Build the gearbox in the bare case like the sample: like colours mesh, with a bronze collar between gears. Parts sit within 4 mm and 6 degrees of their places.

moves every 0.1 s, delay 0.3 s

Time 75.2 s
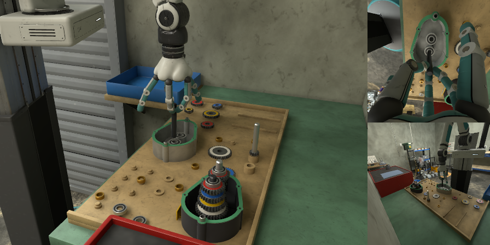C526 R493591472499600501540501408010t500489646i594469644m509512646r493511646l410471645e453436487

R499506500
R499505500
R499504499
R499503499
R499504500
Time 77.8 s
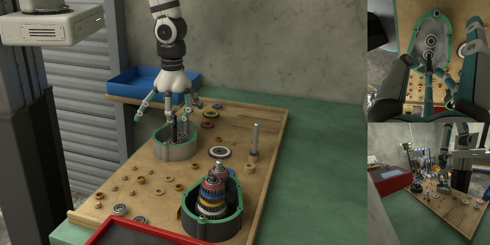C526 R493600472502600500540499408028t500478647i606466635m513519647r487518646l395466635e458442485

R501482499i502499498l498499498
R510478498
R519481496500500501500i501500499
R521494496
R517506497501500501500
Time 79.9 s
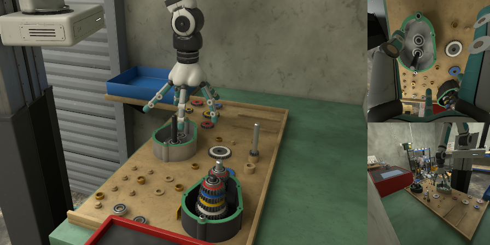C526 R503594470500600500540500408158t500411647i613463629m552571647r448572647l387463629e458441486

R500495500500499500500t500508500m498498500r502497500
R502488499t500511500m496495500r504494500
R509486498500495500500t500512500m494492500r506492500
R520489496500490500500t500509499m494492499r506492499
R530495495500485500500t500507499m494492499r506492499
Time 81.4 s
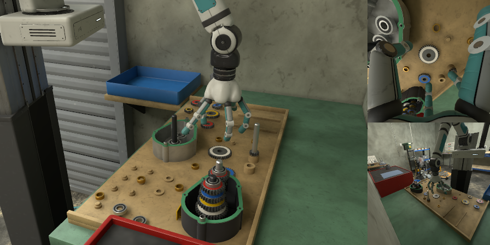C526 R528608466500600501573501432096t500439647i613463629m531543647r469543646l387463629e473460484

Rt500505500
Rt500505500
Rm498497500r502497500
Rt500514497i496501504m492489497r508489497l502501502
Rt500502500i500499500m499498500r501498500l500500499
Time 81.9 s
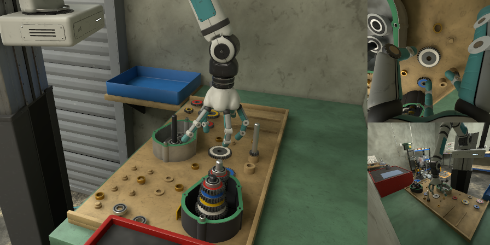C526 R527610466500600500573500432083t500449647i613463629m529540647r472539647l387463629e474462484

Rt500504500i499500500m498497500r502498500l500501500
Rt500497501i501500499m503504501r497504501l498500498
Ri501500499l496499496
Rl496498496
hold
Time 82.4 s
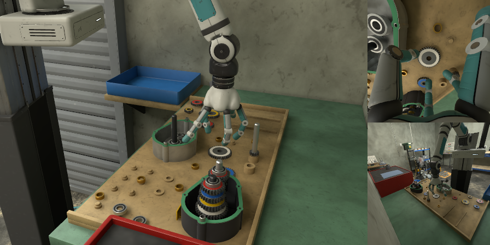C526 R527610466500600500573500432071t500456646i611463630m525535646r475535646l390465632e474462484

hold
Rl499500499
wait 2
R500508499
R500517499l498499498
R499520499501500500500
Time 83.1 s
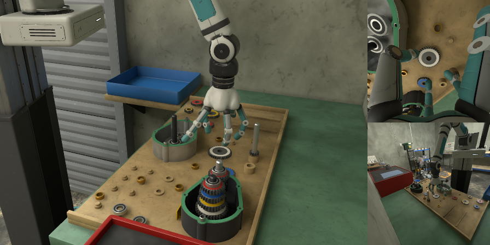C526 R527610466500600500573500432075t500455646i613463629m527537646r473537646l388464630e474462484

R498519500
R499517500500500500500l499500499
R499513500
R499509500
R499507500t500501500m499499500r500499500
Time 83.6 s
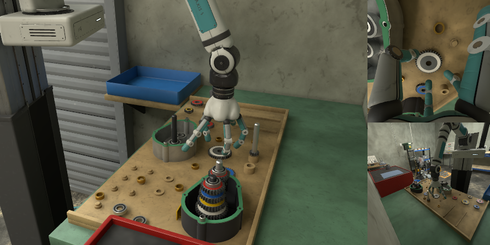C526 R527620466500600501573500432075t500455646i613463629m527537646r473537646l387463629e477470482

hold
R498499500t500502499r502499499
R498500500m498498499
Rt500503498m498497498r502498498
R499501500t500504499m498498500r502497499l499500499
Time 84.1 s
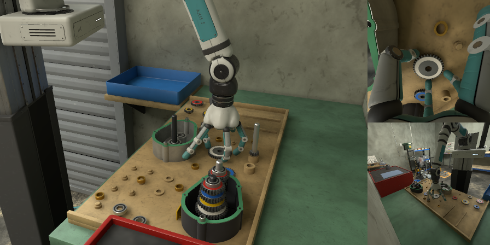C526 R527623466500600500573500432073t500456646i613463629m527537646r473536646l388464630e478473482

R499501500t500511496i496501503m495493499r506492497l501500501
Rt500521492i494502505m490486497r511485494l503501503
Rt500527487i494502505m485480492r515480490l506502505
Rt500523489i494502505r513482491l507502506
Rt500516492i494502505r511487492l507502505
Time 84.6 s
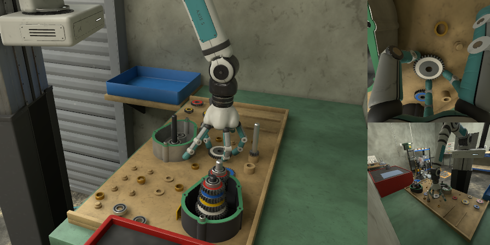C526 R528624466500600500573500432064t500461643i610464632m525534645r477532644l389464631e478473482

Ri494502505m488485494r512487493l506502504
Rt500517491i494502504r513487492l504501503
Rt500518491i494502504m487484493r514487492l506502504
Ri494502504l506502504
Ri493502504l503501502
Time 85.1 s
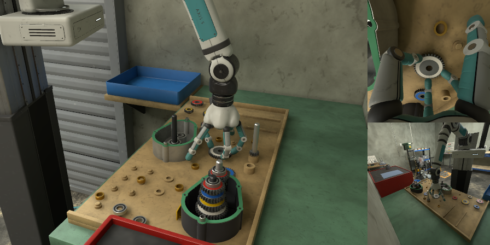C526 R528623466501600500573500432057t500465642i601467639m522531644r477529643l399467639e478473482

R498502500t500519491r515487492l502501501
R498496500m486483492r515487491l502501501
R498487500i497501502
R498475500i497501502l503501501
R498464500500501500500
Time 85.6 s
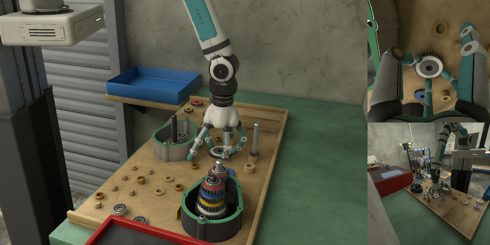C526 R527623466500600500573500432057t500465642i593469643m523530644r479530643l404469642e478472482

R493459501500504500500i499501500m485484491l503501501
R487459502500508500500l504501502
R482464502500512500500
R480470503500514500500i499500500m485483491
R478474503500515501500
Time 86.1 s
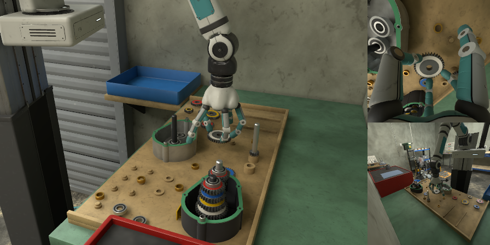C526 R525605467500600500569500427056t500465642i590471645m522530645r480530643l408471644e471457484

R477476504500516501500
R476480504500516500500
R476484504500517500500
R475487504501517500500
R475488504500517500500
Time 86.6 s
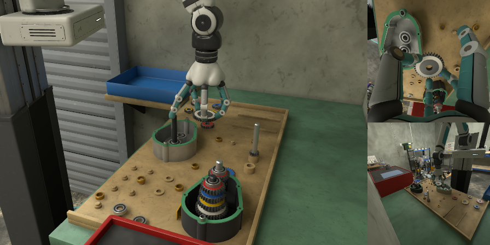C526 R513592468500600500545500411056t500465642i589471645m522530645r480530643l411471645e460443487

R475488504500517500500
R475489504500517500500t500518491m484483490
R476492504500516500500
R480496503500514500500
R486503502500509501500
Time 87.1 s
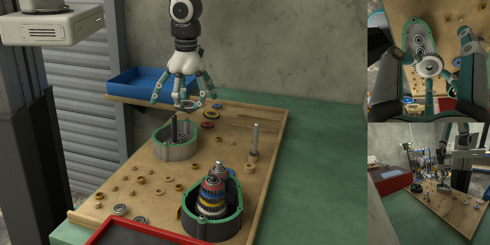C526 R499586471501600500513500401056t500465642i589471645m522530645r480530643l411471645e451435489

R492509501500504501500
R497508500
R499504500
R499501500
hold
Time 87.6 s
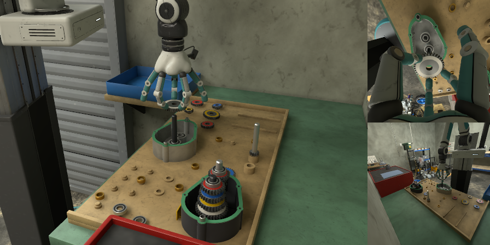C526 R493588472500600500498500400056t500465642i589471645m522530645r479530643l411471645e450434488

hold
hold
Rt500518492m483483489r513486492
R499499500
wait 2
R499500499499501499500
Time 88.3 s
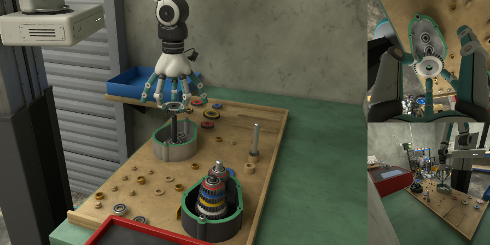C526 R493589472500600500499500400056t500465642i589471645m522530645r479530643l411471645e451435488

R499503499498501498500
R498504500498500497500
R498504500498500497500
R498504500
R499505500
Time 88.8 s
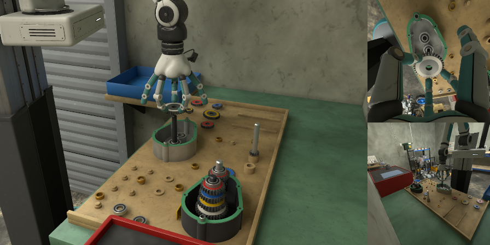C526 R493590471502600498498498400056t500465642i589471645m521530645r479530643l411471645e452435488

R499506500
R499506500
R499505499
R499506499
R499511500t500517492m484482488r515487492
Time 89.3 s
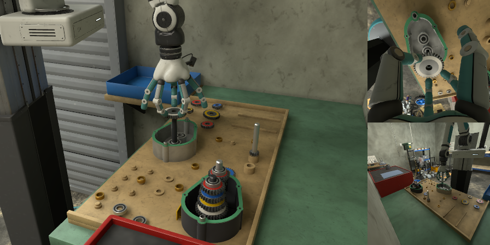C526 R493593472504600496498497400056t500465642i589471645m521530645r479530643l411471645e454437488

R499516500
R499522500
R498526500t500515492m487481488r505489493
R497526502t500507490m496489486r501492487
R497521502t500511484m496489484r503490487
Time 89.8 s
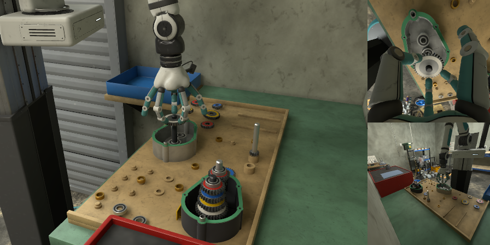C526 R494600471504600496498496400037t500475638i589471645m515526642r489522638l411471645e460443485

R496511501t500508487m496490486
Rt500510494m491486489r506491496
Rt500506502m493490495r504494500
R499499501m496495499
Rt500503502i496502502m497497500r502498501l504501502
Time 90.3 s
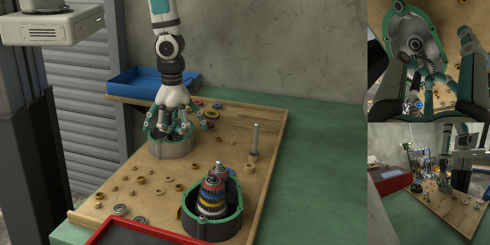C526 R493611471504600496498497400007t500491621i589471645m509512625r494508623l411471645e465450483

Rt500492508i500501500m503506506r496506507l501500500
Rt500495508i524492484m501503506r498503507l476492483
Rt500499506m499501504r500501505
Rm498498502
Rt500505500m497497500r503496500l491497493
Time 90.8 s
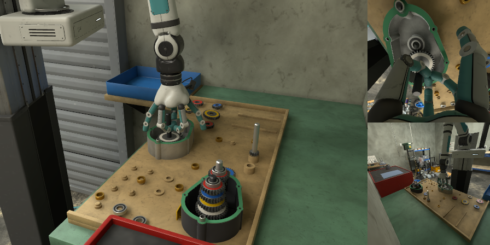C526 R493611472504600496498497400005t500491629i588472646m508510630r494507629l412471646e465450483

Rt500505500m497496500r504496501
Rm496496500r504495502
Rm496496500r504496501
Rt500501499m496496500r503498499
Rt500504496i498501502m497497496r504496496l503501502
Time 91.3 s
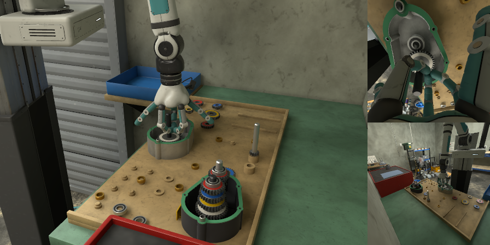C526 R493611472504600496498497400001t500494633i612463630m507508634r494506634l387463628e465450483

Rt500505497i495502505m496498496r505496497l505502504
Rt500505497i494502505l506502505
Ri495502505
Ri497501502l504501503
Rt500503497i497501502m497498497l504501503
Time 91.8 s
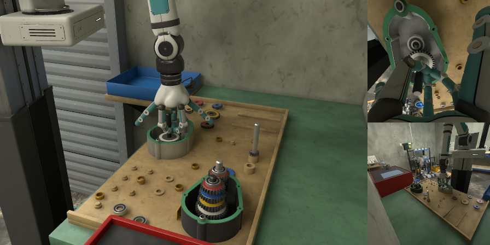C526 R493611472504600496498497400000t500494634i610464632m507506634r495504636l390464632e465450483

Rr504497497l504501503
R500499500i497501502l503501503
R502498500l503501502
R504496499t500502497m497499497r503499497l501501501
R505492499t500494498i503499498m501504498r499505497l497499497
